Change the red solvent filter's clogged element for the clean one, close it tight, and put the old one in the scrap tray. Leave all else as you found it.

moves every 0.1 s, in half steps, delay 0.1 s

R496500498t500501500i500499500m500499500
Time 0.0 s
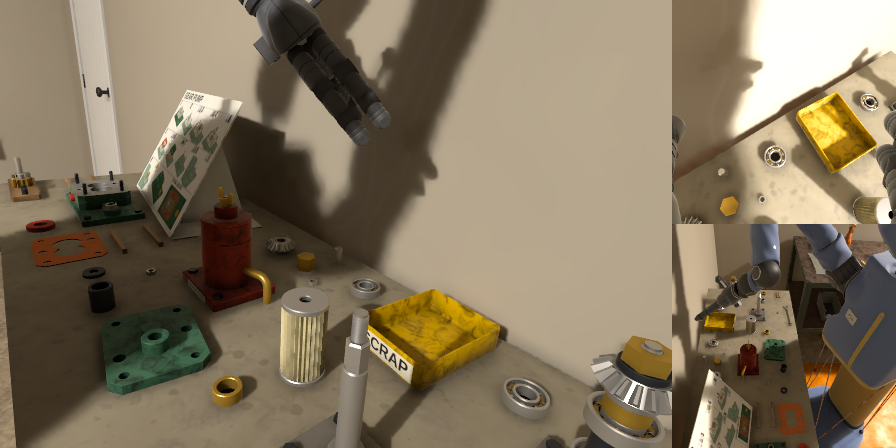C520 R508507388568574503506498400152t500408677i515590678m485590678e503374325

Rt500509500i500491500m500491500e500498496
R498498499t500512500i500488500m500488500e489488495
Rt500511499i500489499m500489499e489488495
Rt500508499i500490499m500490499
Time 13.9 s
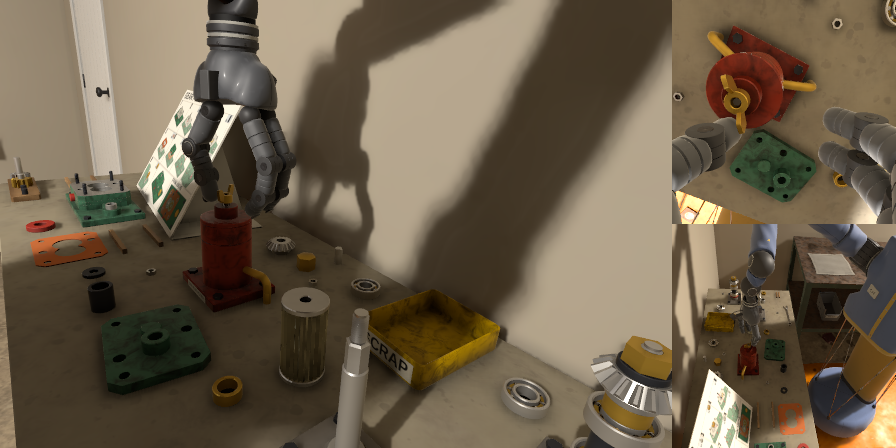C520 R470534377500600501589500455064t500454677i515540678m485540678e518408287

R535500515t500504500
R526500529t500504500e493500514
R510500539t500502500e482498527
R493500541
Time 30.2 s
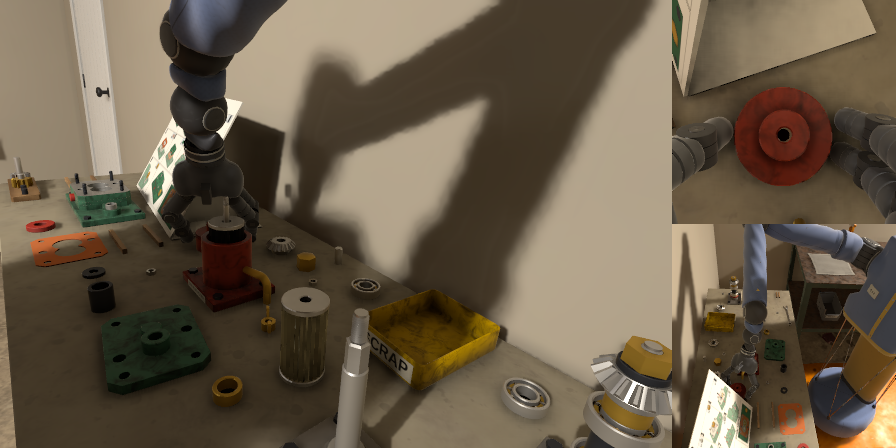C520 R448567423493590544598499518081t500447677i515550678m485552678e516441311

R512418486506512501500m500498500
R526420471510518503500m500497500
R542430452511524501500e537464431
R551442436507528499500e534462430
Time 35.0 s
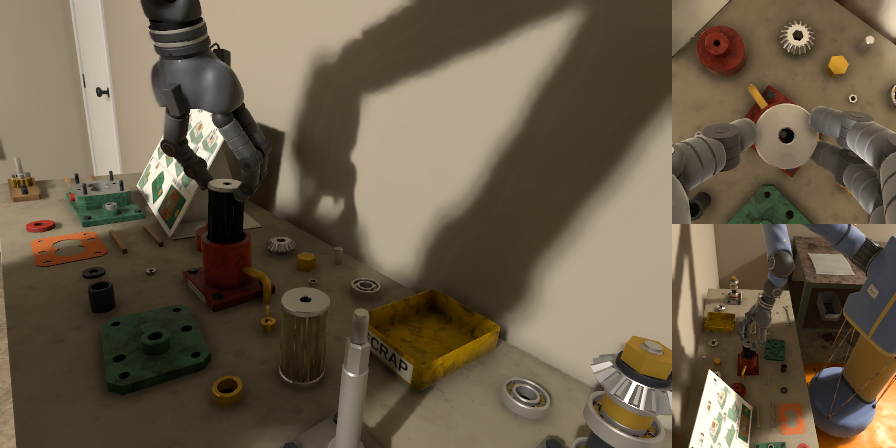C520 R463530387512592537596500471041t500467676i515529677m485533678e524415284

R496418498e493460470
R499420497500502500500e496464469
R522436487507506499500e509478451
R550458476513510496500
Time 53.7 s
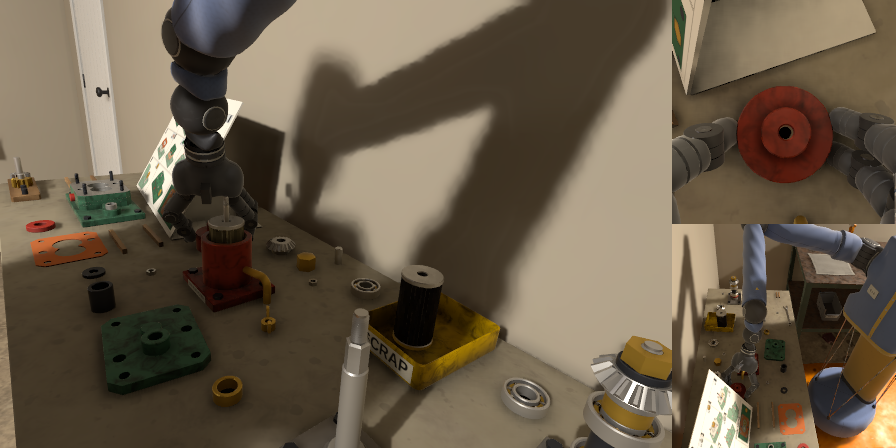C520 R448567423492589544598500518068t500454676i515545678m485544678e519445309

Rt500513498i500490499m500490499
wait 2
R496468498504504500500
R497434496509508500500
R499406493511514501500
R500398487511520501500
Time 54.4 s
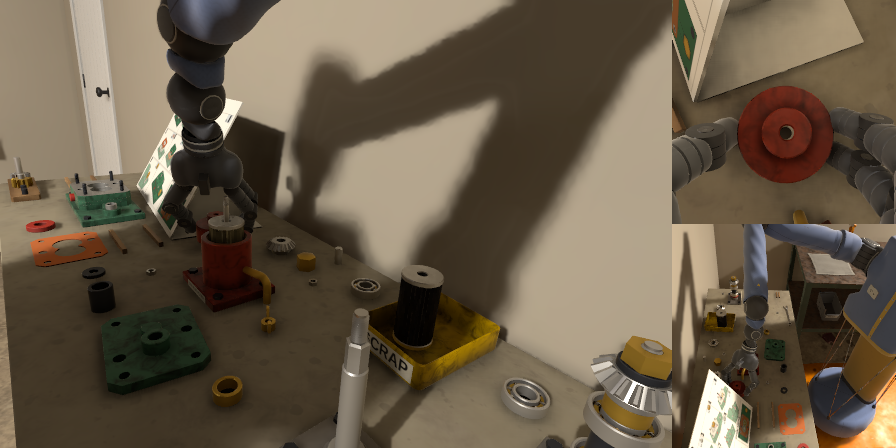C520 R448563423493588546599500516066t500455676i515544678m485544678e520441307

R501392480507522499500e498438472
R506394471503522499500e495430470
R513404457498522499500e499432462
R520418438496522500500e506442454
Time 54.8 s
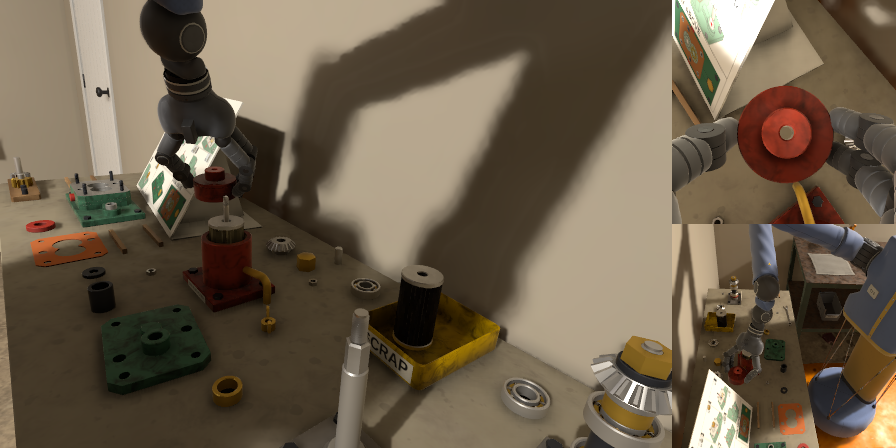C520 R449541419499585552600500502066t500455676i515544678m485544678e520428300

R527444420496522500500e515454445
R534470407496522500500
R536492402493522501500
R534504407490520502500
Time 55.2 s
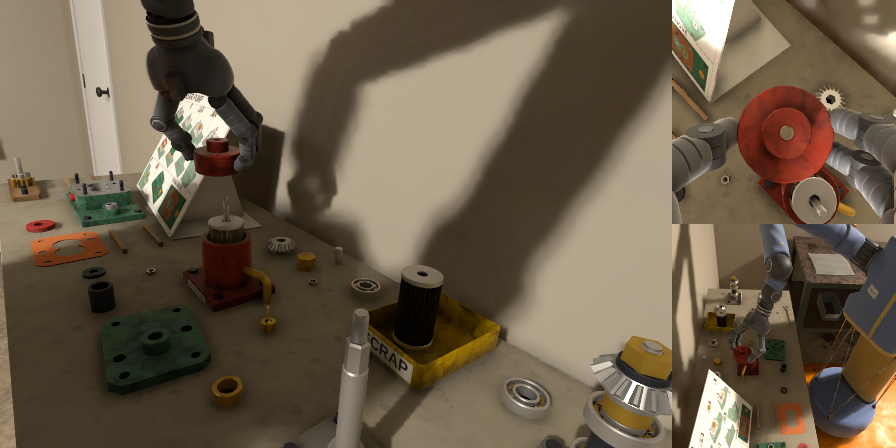C520 R455525402508586550599500484066t500455676i515544678m485544678e523418289

R524514427488516501500
R515520454491512500500
R505516478494506499500
hold
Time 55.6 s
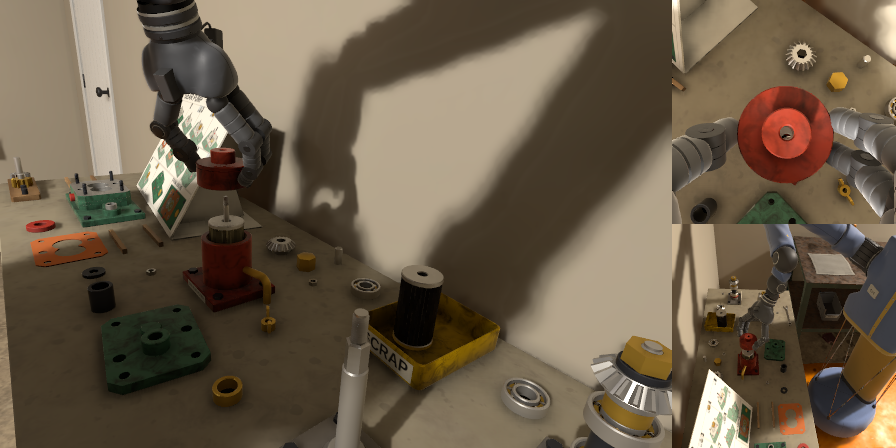C520 R461527387512589544596501472066t500455676i515544678m485544678e527418281

R496500498
hold
hold
hold
R498510499
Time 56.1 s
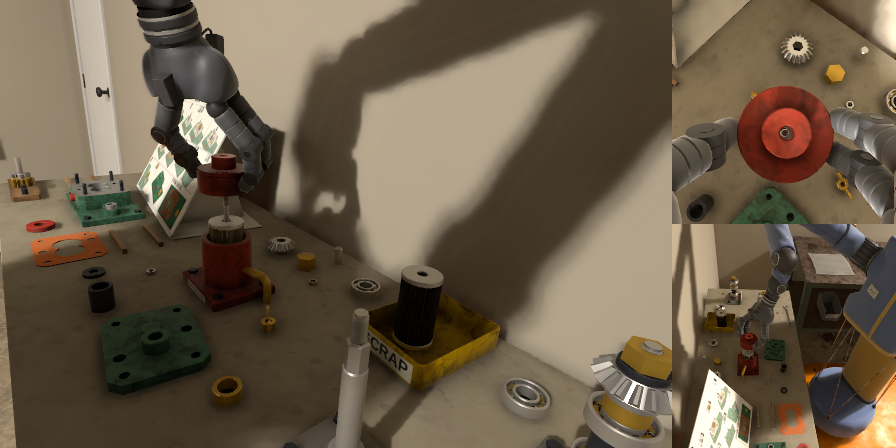C520 R462528386513590543596500471066t500455676i515544678m485544678e527418282

R498520499e504508502
R498526499
R498528499
R498536499
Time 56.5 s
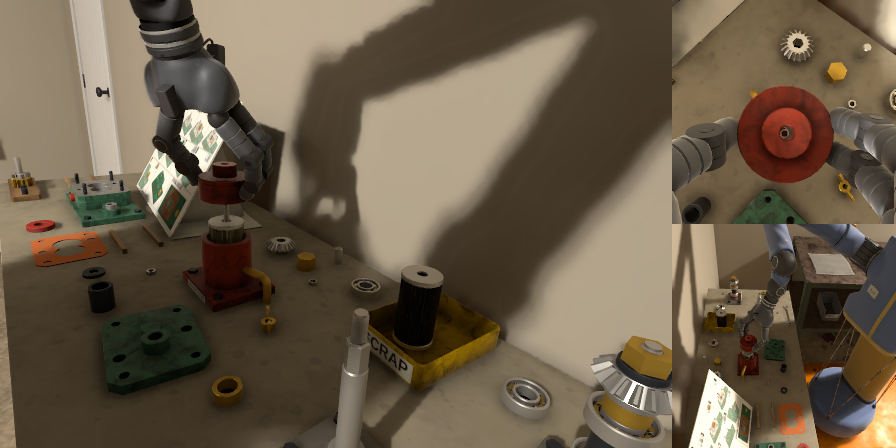C520 R462531386513590543596500471066t500455676i515544678m485544678e527419283

R496540498
R496544498
R496542498
R496536498e504520506
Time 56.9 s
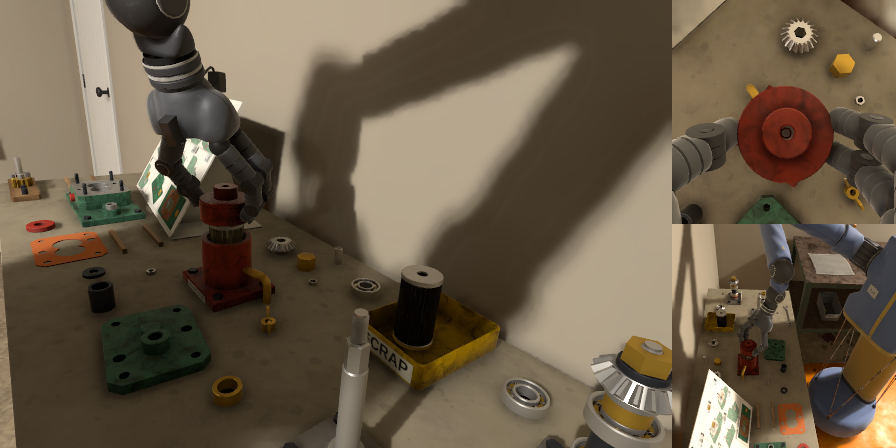C520 R462540386513590543596500471066t500455676i515544678m485544678e528424285

R496526498e503512504
R496514498
hold
hold
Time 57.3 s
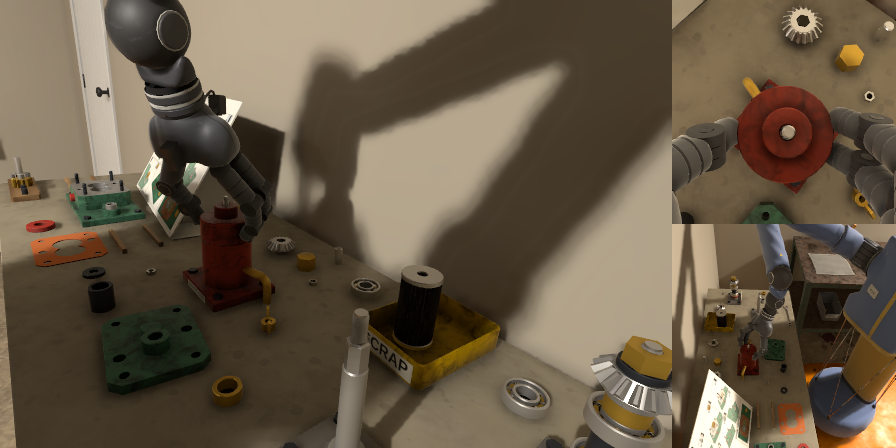C520 R462546386513590543596500471066t500455676i515544678m485544678e528427287

hold
Rt500506499i500495499m500495499
Rt500499500i500499500m500499500
R498498499t500498500i500502500m500501500
R498494499t500498500i500503500m500503500
R496478498t500497500i500504500m500504500
R496460498t500493500i500507500m500507500
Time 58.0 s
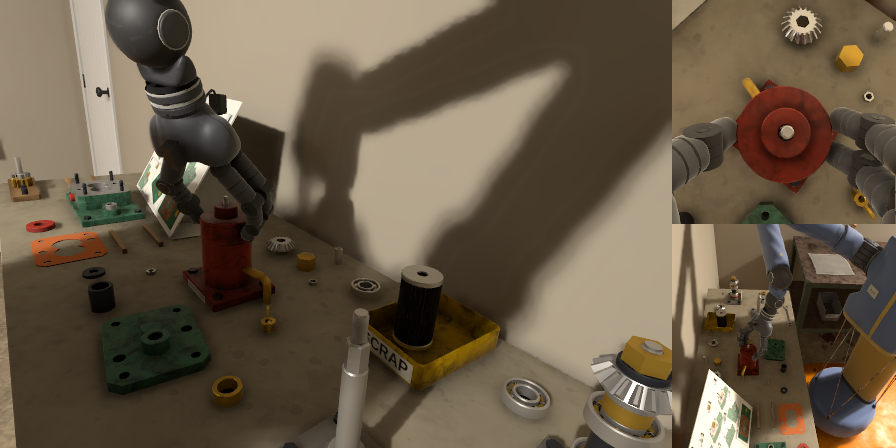C520 R462545386513590543596500471071t500452676i515546678m485545678e528427287

R496450498t500494500m500506500
R497452501
R497472501t500499500
hold
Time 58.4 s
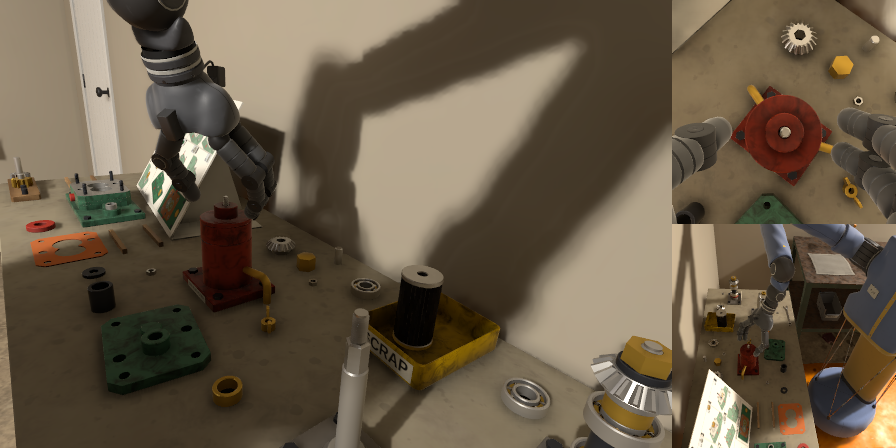C520 R462536386513589543596500472083t500446676i515552678m485552678e528422284

hold
hold
R503474490496494500500t500504500i500496500m500496500e503484477
R513454480488488501500t500512500i500488500m500488500e507474459
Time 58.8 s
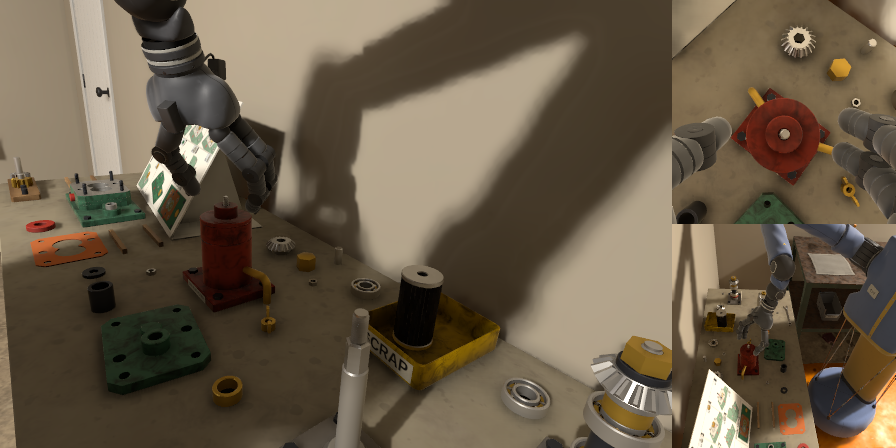C520 R462535386513590543596500471084t500446676i515552678m485552678e527422284

R532474460482482500500t500512500i500488500m500488500e524490445
R548512441478476500500t500512500i500488500m500488500e535514439
R555540436475474501500t500512500i500488500m500488500e537528445
R553550440475474501500t500512500i500488500m500488500e528526458
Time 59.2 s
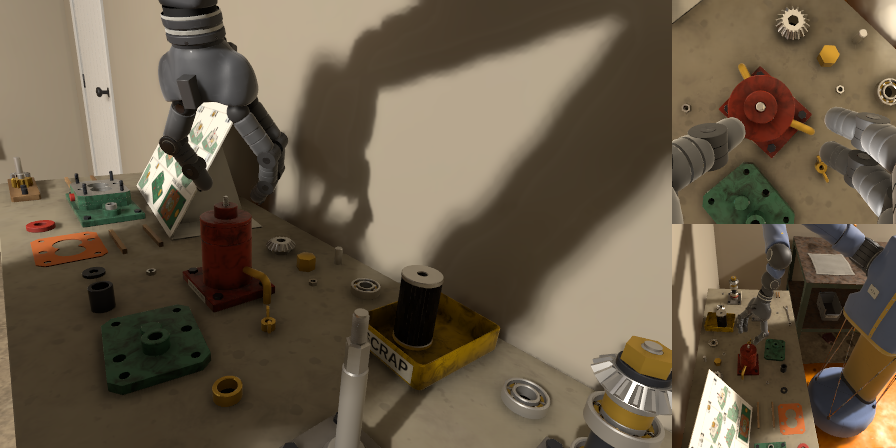C520 R469531378508594533599497485059t500459677i515540678m485540678e531419273

R545560447475474501500t500512500i500488500m500488500
R538568452475472501500t500504499i500497499m500497499
R529578461475472501500t500513496i500490497m500490497
R523584472475474501500t500502500i500498500m500499500
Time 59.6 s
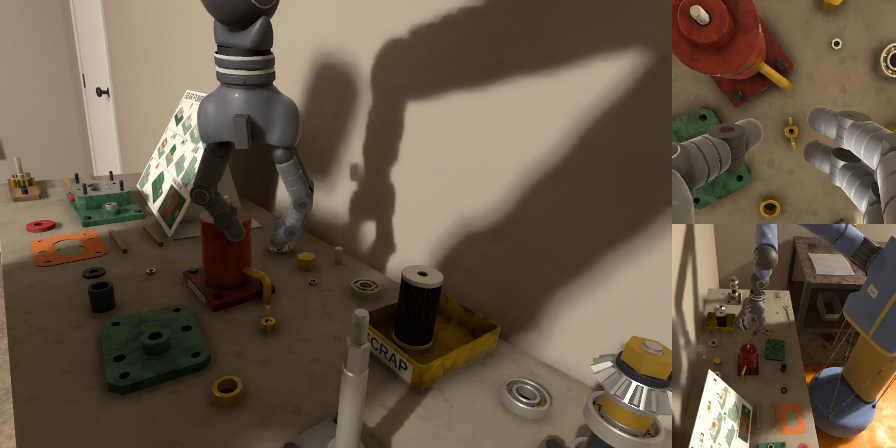C520 R479544366502599517600497506033t500472676i515527678m485527678e536426268

R514580482478478500500t500510497i500491498m500492498e491524545
R505564494482484500500t500497502i500500501m500501501
R499534497491490500500t500505499i500496499m500496499
Rt500513496i500490498m500490498
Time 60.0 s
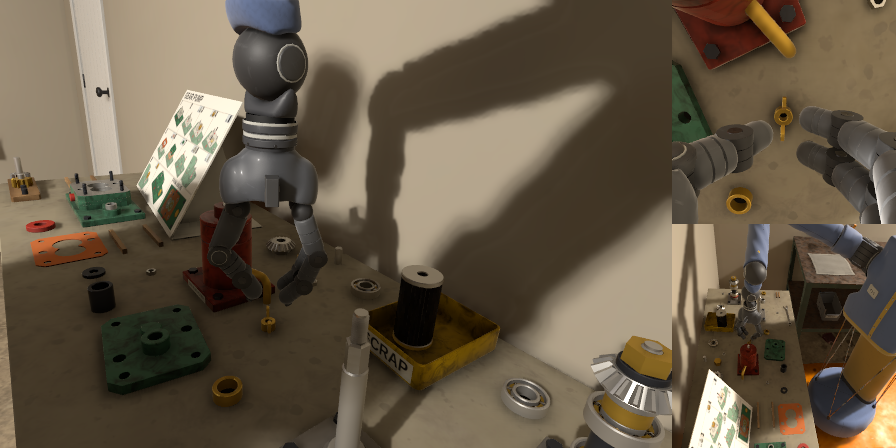C520 R483560362500600501597500522019t500480674i515521676m485521676e535432276

R499500497501500498500t500496501i500502501m500502501
Rt500491503m500505502
R496504498
R495518497
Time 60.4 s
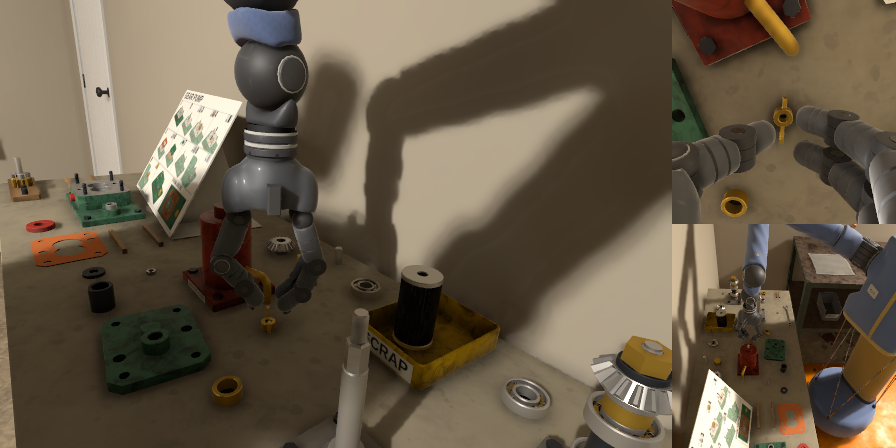C520 R483561361500600500597500524015t500482674i515519677m485519676e535432277

R496534495
R497540496
R496534498
R496518498
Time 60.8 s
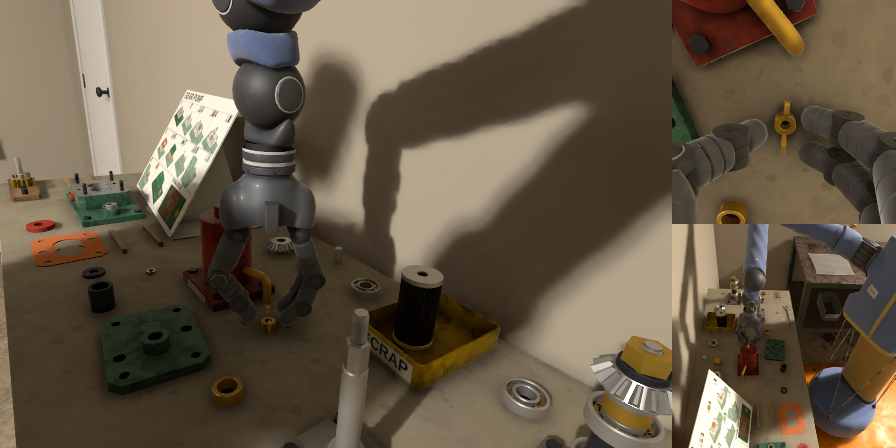C520 R483566361500600500597500524026t500475676i515523678m485523678e535436278

hold
R498504499
hold
Rt500503500i500497500m500497500
Rt500504500i500496500m500496500
